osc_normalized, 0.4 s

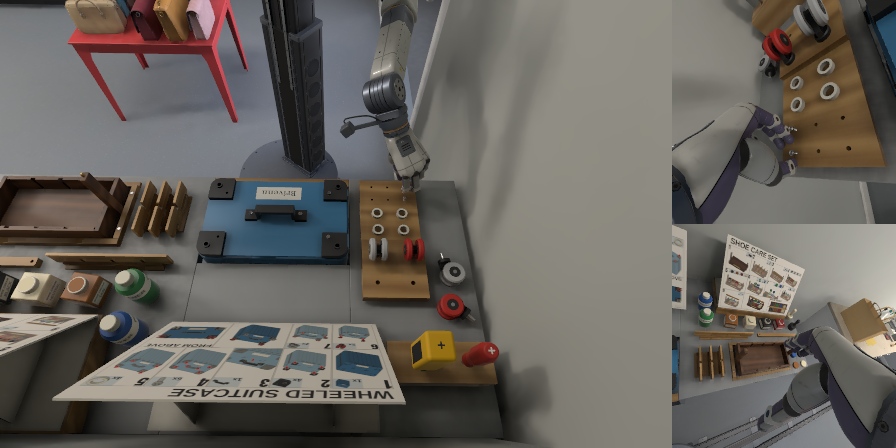R 446 68 465, 0 0 -100, 100 0 0, 96, tips 15 -12 123, 21 106 124, 4 106 125, -13 107 122, -28 104 102. L 118 582 40, -19 10 -98, -44 -90 0, 19, tips 15 -30 124, 24 -63 125, 7 -64 125, -10 -40 66, -22 -39 59. Base. Camera 618 762 723, -38 -30 -87, -63 78 1

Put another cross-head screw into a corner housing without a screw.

[0.000, 0.000, 0.000, 0.000, 0.000, 0.000, -1.00, 0.000, 0.000, 0.000, 0.000, 0.000, 0.000, 0.000, 0.000, 0.000, 0.000, 0.000, 0.000, 0.000, 0.000, 0.000, -0.003, -0.006, -0.039, 0.000, 0.000, 0.000, 0.60, 0.000, 0.000, 0.000, 0.000, 0.000, 0.000, 0.000, 0.000, 0.000, 0.000, 0.000, 0.000, 0.000, 0.000, 0.000, 0.000, 0.000, 0.000]
